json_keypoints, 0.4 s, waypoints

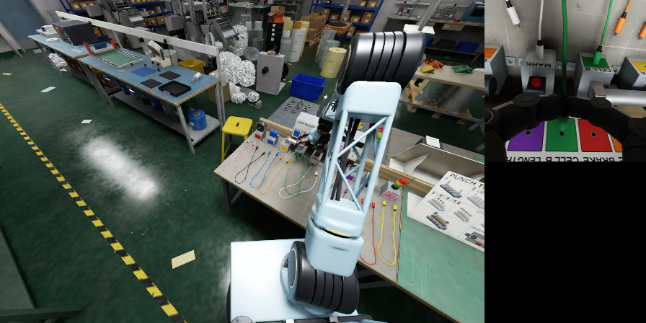R 733 -285 182, 26 -12 -96, 56 83 5, 0, tips 0 -13 158, 30 104 172, 0 9 160, -30 103 172. Base. Camera 18 199 902, 65 -3 -76, -5 -100 0
{"arm": {"points": [701.3, -270.9, 297.3, 727.3, -293.3, 181.9, 738.4, -276.7, 182.9], "thumb": [0.0, -13.5, 157.6], "index": [30.3, 103.7, 171.9], "middle": [0.0, 8.7, 160.3], "ring": [-30.3, 103.5, 172.0]}, "base": [0.0, 0.0, 0.000]}

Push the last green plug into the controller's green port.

{"arm": {"points": [711.3, -278.1, 297.9, 737.5, -300.5, 182.5, 748.6, -283.9, 183.5], "thumb": [0.0, -10.5, 156.1], "index": [30.3, 106.9, 170.3], "middle": [0.0, 3.3, 156.9], "ring": [-30.3, 105.9, 170.5]}, "base": [0.5, 0.0, -0.001]}
